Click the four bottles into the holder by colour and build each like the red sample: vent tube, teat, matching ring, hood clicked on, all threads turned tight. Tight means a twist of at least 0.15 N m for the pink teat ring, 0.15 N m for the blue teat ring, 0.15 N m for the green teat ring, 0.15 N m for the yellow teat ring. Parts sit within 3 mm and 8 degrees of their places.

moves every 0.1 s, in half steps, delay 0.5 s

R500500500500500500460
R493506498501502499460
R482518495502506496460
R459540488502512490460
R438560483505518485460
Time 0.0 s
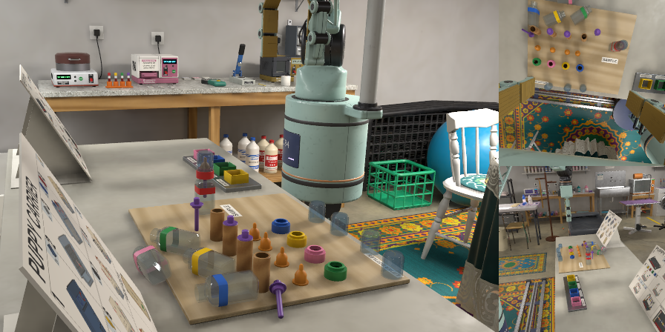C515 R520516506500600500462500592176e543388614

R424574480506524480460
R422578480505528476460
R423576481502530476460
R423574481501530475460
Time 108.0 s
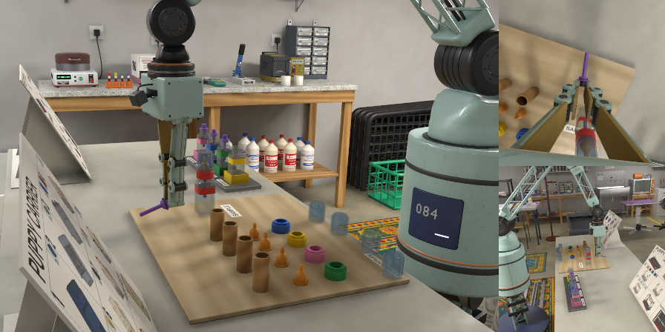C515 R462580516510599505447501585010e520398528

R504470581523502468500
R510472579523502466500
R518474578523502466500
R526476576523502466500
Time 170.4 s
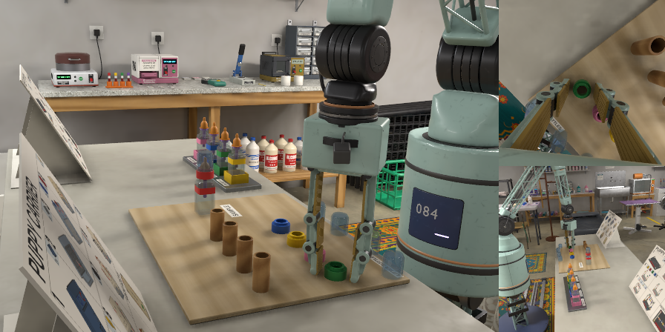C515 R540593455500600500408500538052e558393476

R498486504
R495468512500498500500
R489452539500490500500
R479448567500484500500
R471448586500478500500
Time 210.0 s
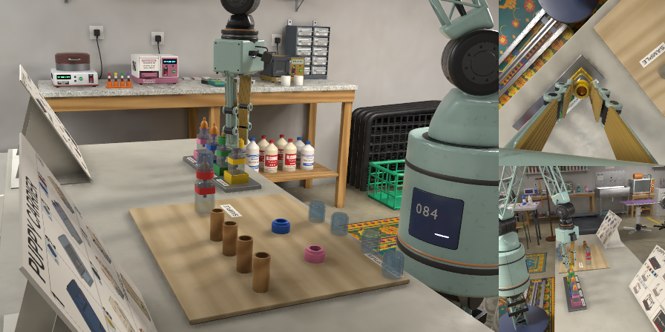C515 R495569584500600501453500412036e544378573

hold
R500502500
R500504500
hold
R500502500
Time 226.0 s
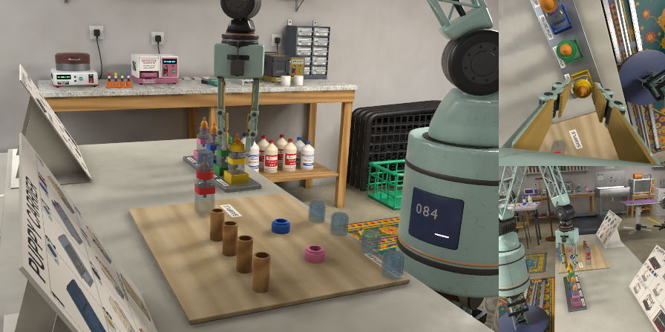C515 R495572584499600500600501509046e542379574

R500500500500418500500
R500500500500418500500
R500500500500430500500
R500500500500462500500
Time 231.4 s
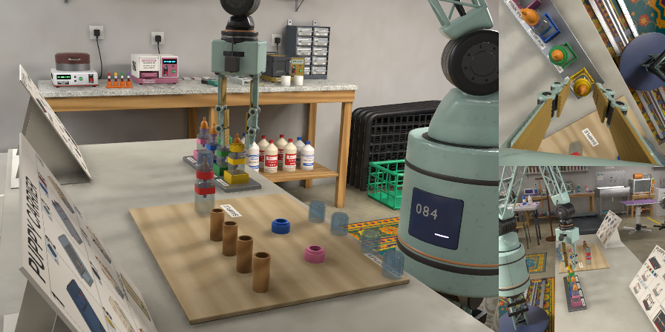C515 R495564584499600500595501470051e549375572

hold
hold
hold
hold
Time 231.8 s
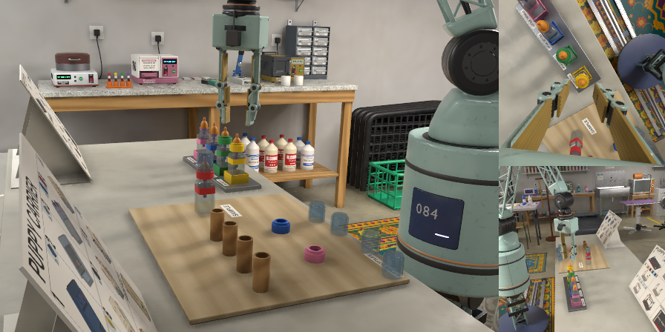C515 R495553584499600500595501470051e559370570

B498494500
B494484500
B490471500
R500500502 B486460500
B483452500
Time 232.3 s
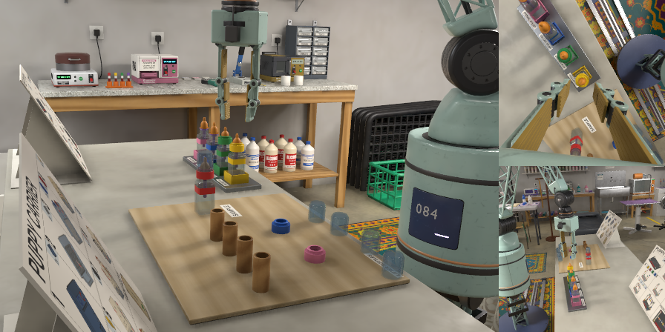C515 R495552584500600500595500470051e559370570

B481446499
B479441499
B478438500
B478439500
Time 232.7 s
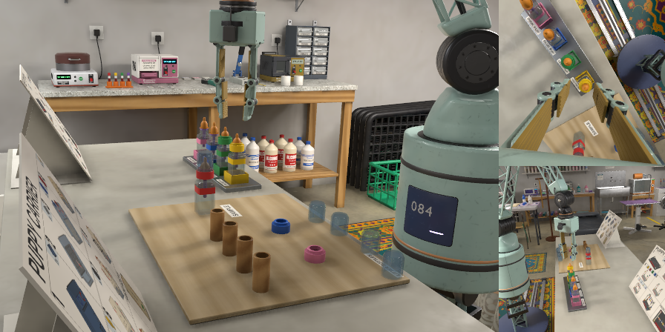C515 R491552592499600501595501470051e555369581

B479442500
B481447500
B484454500
B487462499
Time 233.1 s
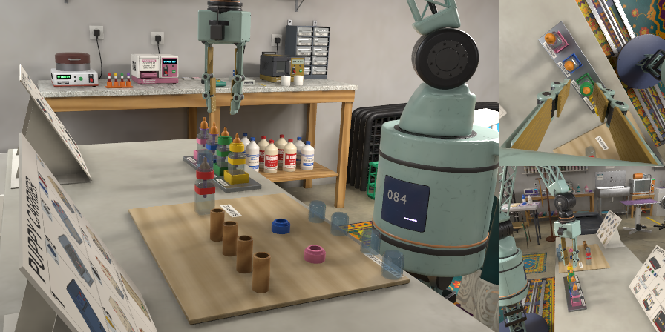C515 R480552619500600500595500470051e545369605

B490473499
B494484500
hold
hold
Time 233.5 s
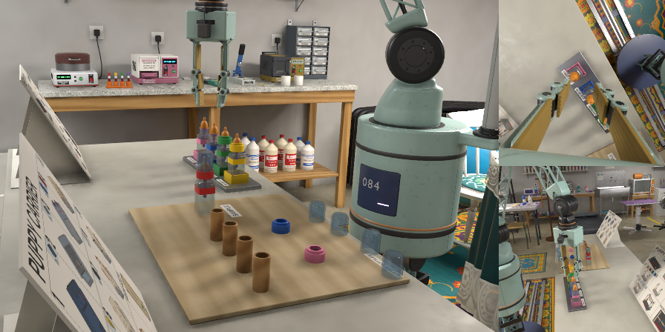C515 R471552642500600500595500470051e535370628

hold
hold
hold
hold
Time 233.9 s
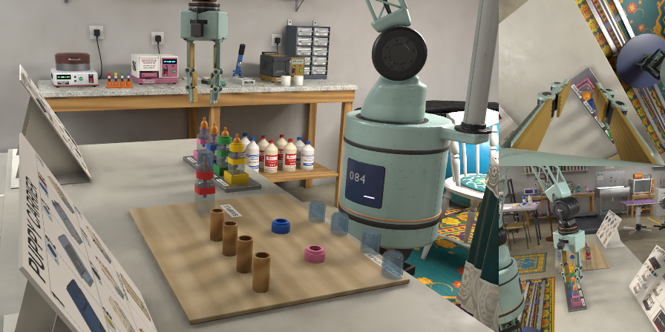C515 R468552650500600500595500470051e532370637

R505494484500496500503
R511486467500490500500
R521484435500482500500
R527488412500476500500
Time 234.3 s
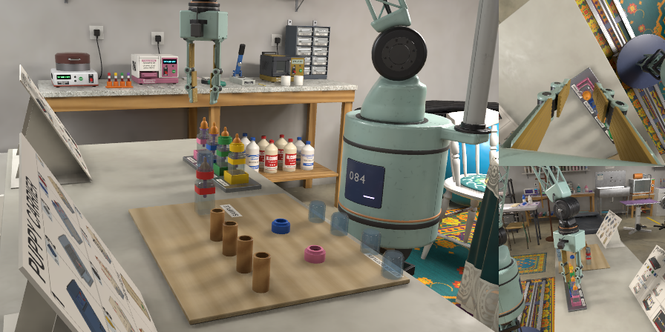C515 R468552650500600500595500470051e532370636

R532496396500470500500
R534502392498466500500
R534508392496466498500
R534510392496464498500
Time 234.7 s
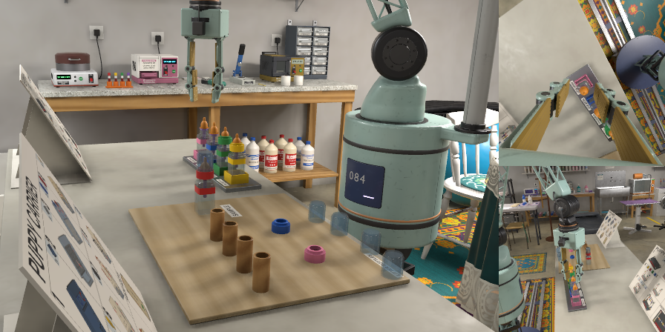C515 R470550643500600500597500477054e536368632

R534512394494462498500
R534512394494462498500
R534514396494462498500
R534516398494462498500
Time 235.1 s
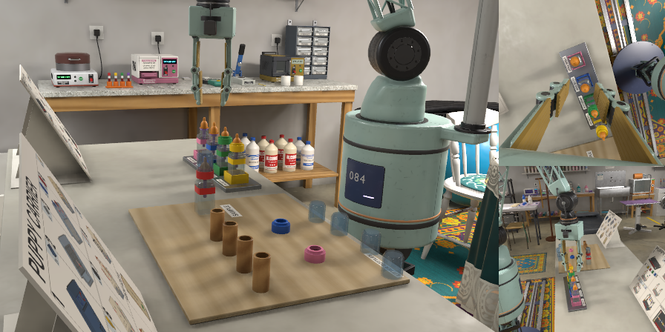C515 R478550617499600502600501503054e540365620

R530516400494460498500
R529516402494460498500
R531516402494462498500
R531518402494462498500
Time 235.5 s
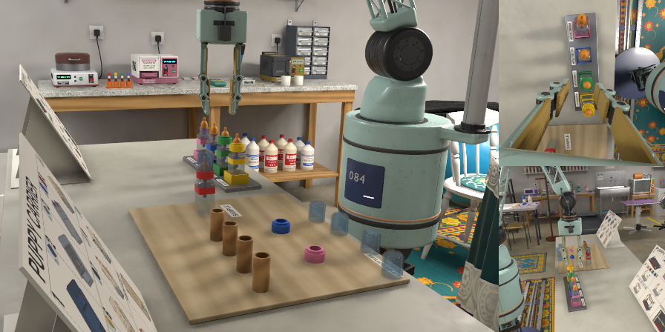C515 R486553595499600503595500532054e542365608

R529518404494460498500
R531518406494460498500
R531518406494462498500
R529518404494462498500
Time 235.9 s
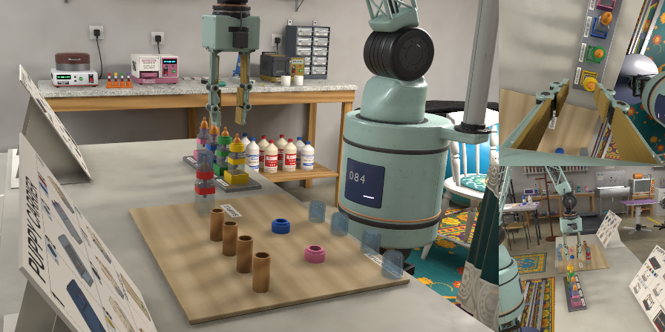C515 R492556574499600503582499557054e542367596

R529518404494460498500
R529520404494460498500
R529520404496462498500
R529520402496462498500
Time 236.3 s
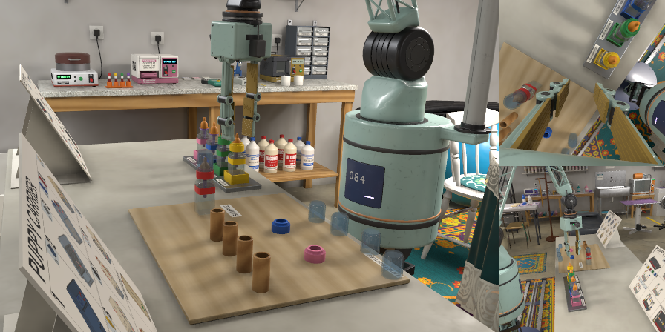C515 R498560556499600502565499576054e542369583

R532522398496462496500
R532522398494462498500
R532522398494460498500
R532520396494460498500
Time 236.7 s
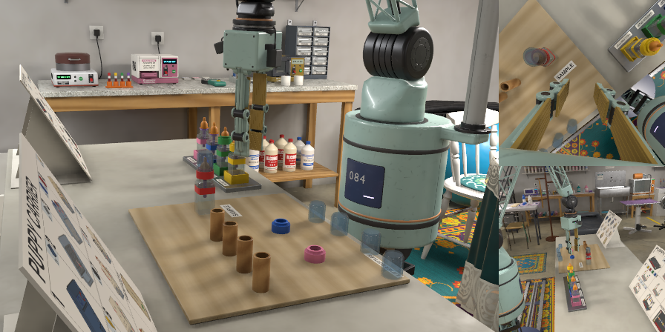C515 R504564536499600502540499592054e544373569

R530522392496462498500
R532522392496464498500
R534524392494464498500
R532524392494466498500
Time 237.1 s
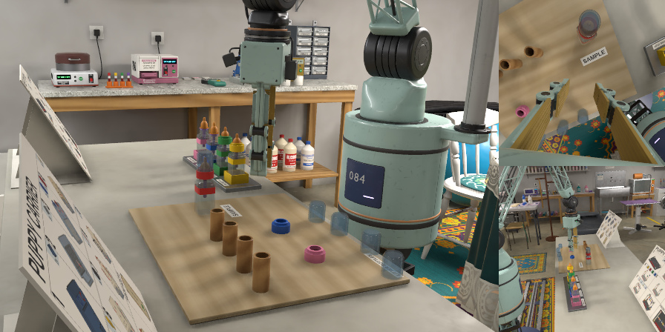C515 R512568512499600502508498600054e546378554

R532522396496468498500
R529520402496472498500
R522514423494480500500
R514508449494488500500
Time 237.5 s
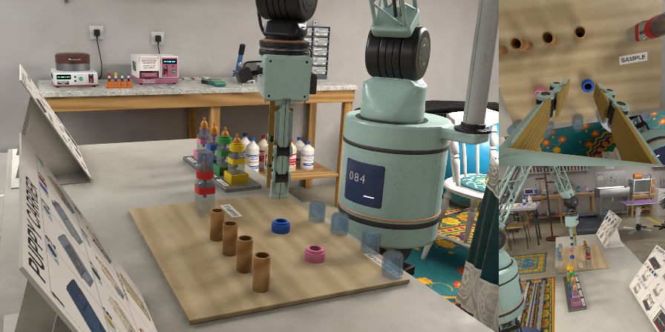C515 R519573489499600502481498598054e550385539

R508504473494494498500
R503504486496496498500
R500502496
hold
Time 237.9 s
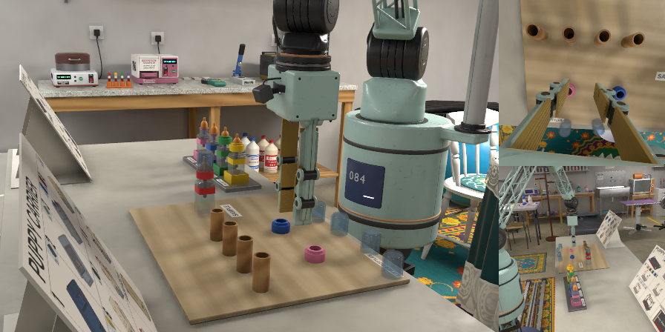C515 R524577472499600502465498594054e553392527

hold
hold
R512512505
R523526510
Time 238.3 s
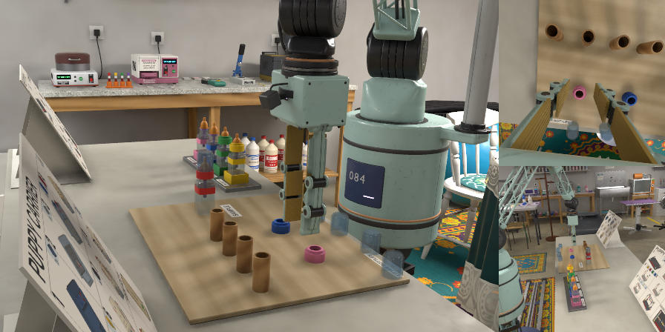C515 R526577468500600501462499592054e554394525

R535546513
R535558513
R523556510
R508544503
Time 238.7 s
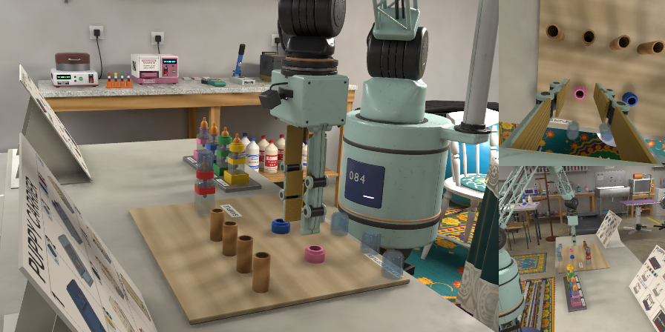C515 R526578469500600500462500592054e554394525

R500524500
R500512500
hold
hold
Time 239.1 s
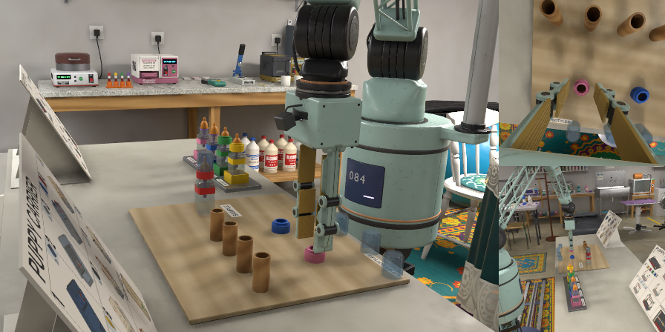C515 R533590471500600500462500592054e555399519

R500500500
R500500500500500500480
hold
hold
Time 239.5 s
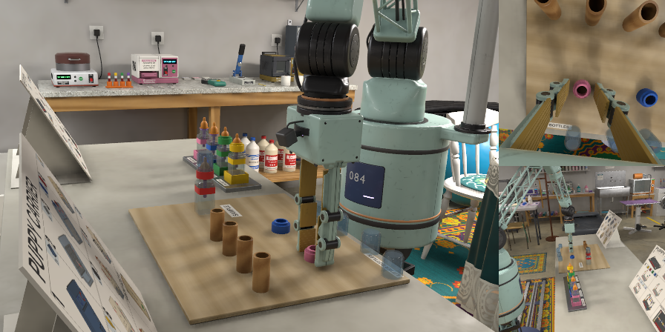C515 R533592471500600500462500592054e553401516

hold
hold
hold
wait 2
R500486504
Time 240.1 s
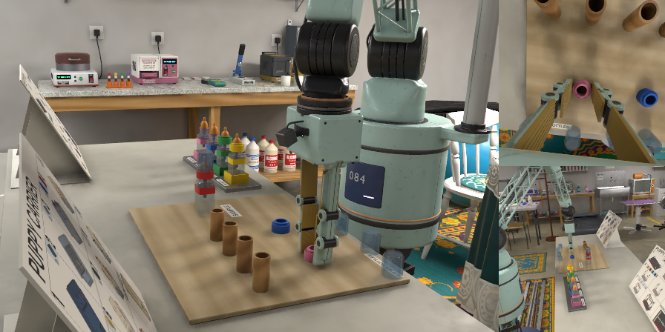C515 R533592471500600500462500592037e553401516

R497468510500496500500
R490446531500486500500
R480436555500476500500
R474436576500470500500
R471444586502466500500
R469454590504464500500
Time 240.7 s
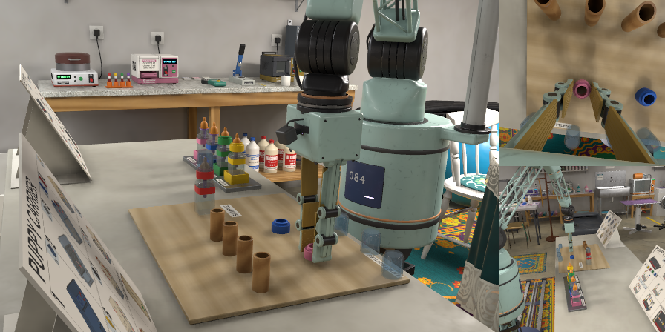C515 R533589472500600500461500592037e554399519

R469458592506464500500
R469464592504464500500
R469468590504464500500
R469472590504464500500
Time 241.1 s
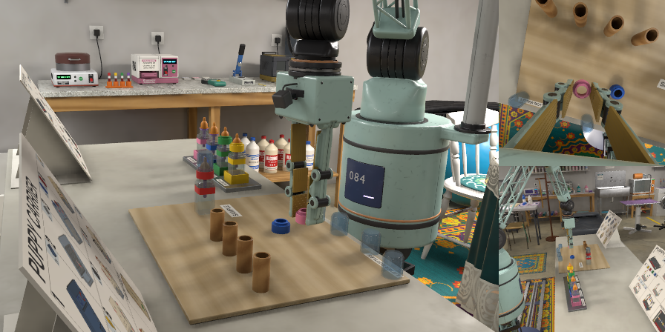C515 R528576487500600498442502581037e554386535

R469476586506464500500
R471478586506462500500
R472480584506462502500
R471480586504464502500
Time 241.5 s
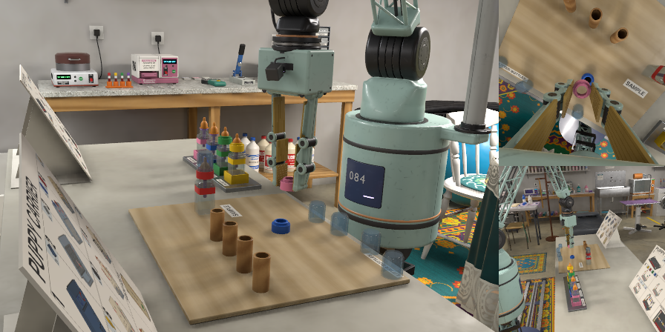C515 R521568506500600498422502563037e552378551

R472482584504464502500
R470484584504462500500
R472486582506462500500
R472486582506464502500
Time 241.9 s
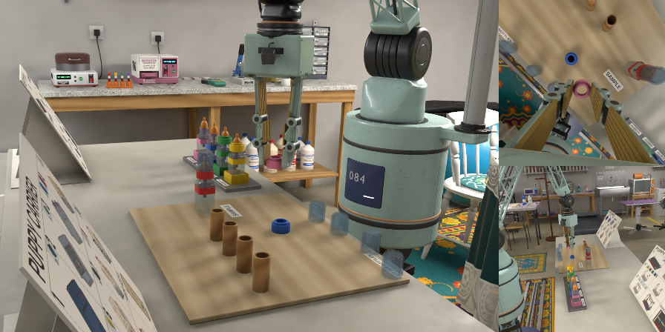C515 R514562527500600498407501536037e550372565

R472486582504464502500
R472488584504464502500
R470490584504462500500
R472490584506462502500
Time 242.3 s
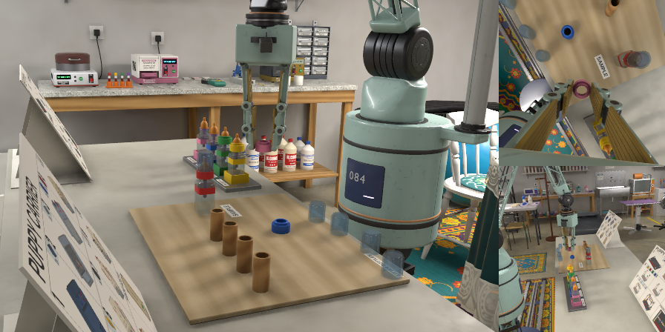C515 R508559545501600498400501508037e548369577

R471492586506464502500
R471492586506464502500
R469492588504464500500
R469492588506464500500
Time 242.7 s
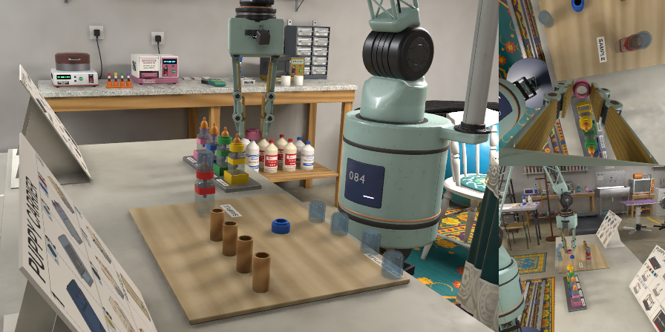C515 R503556560501600498401500484037e548366589

R469494590506462502500
R469496592506462502500
R469498594506464502500
R467498598506464500500
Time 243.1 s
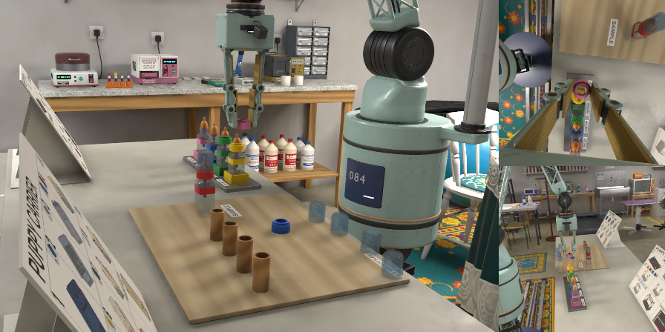C515 R497554578501600498409500458037e546364600

R466500602506464500500
R464502604506464500500
R464506602506464502500
R466510600506468502500
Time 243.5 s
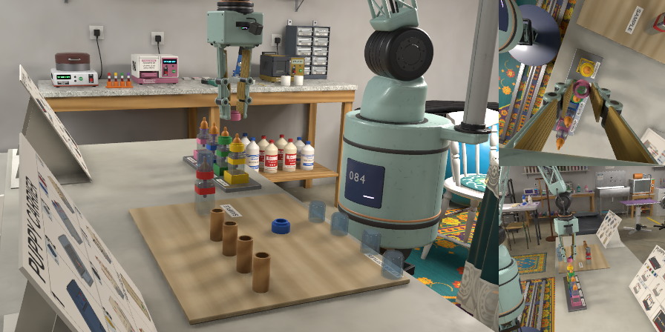C515 R490553600500600498426499432037e545364610

R469512592506472502500
R475512568506480500500
R485512545506488500500
R490508525506492500500
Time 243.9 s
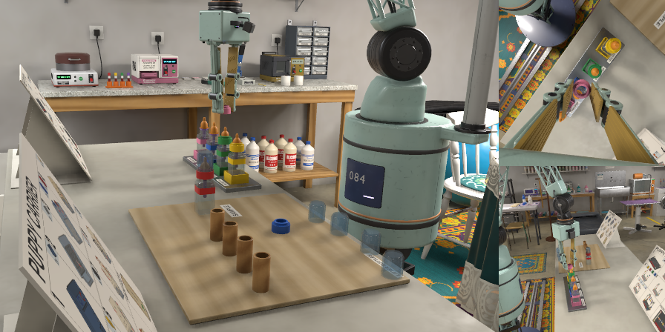C515 R483553619500600498445498417037e540365621

R495504512
hold
hold
hold
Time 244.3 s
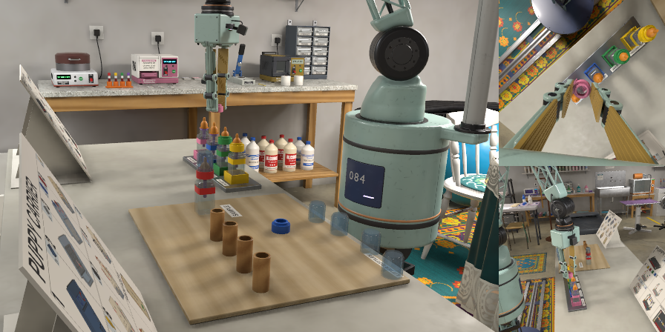C515 R478555635500600499459499409037e535368629

hold
hold
hold
hold
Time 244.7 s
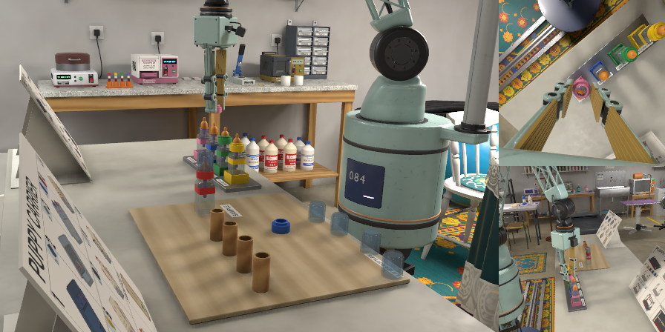C515 R478556635500600500460500408037e534368629

R487502507500500502500
R475506512
R467512514
R469516512
R475518510
R485522507
R494526504
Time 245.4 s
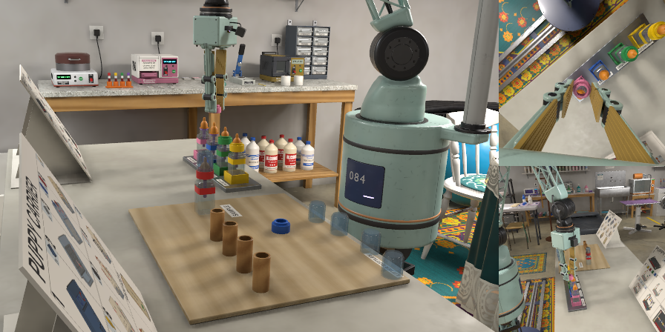C515 R476556636499600500460500408037e533369630

R498530500
R500530500
R500524500
R502516500
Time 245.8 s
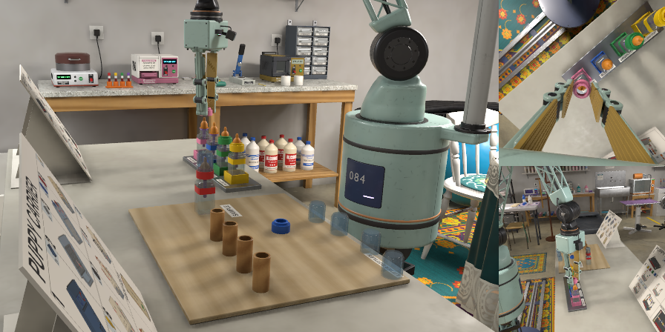C515 R470560639500600500460500408037e526372631

R500512500
R500508500
hold
R500502498
